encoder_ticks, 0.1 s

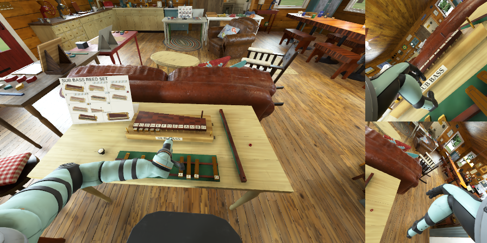R joints 103 100 -70 99 -130 108 -165, 452 -454 1308, 0 0 -100, 88 -48 0, 81, tips 13 -10 103, 18 89 104, 3 90 105. L joints 40 36 -71 111 15 -97 119, 455 88 874, 37 1 -93, -93 -4 -37, 19, tips 13 -16 91, 14 -59 91, 6 -37 62. Torso joints 319. Base. Camera 103 3 1450, 69 4 -73, 6 -100 0
3216,3188,1251,3172,567,3278,166,81,13,-10,103,18,89,104,3,90,105,2501,2454,1235,3311,2222,947,3397,19,13,-16,91,14,-59,91,6,-37,62,319,0,0,2048

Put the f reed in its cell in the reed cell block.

3215,3189,1251,3173,568,3277,167,81,13,-10,103,18,89,104,3,90,105,2459,2367,1247,3328,2258,834,3401,16,14,-18,90,14,-58,92,6,-37,62,320,0,0,2048
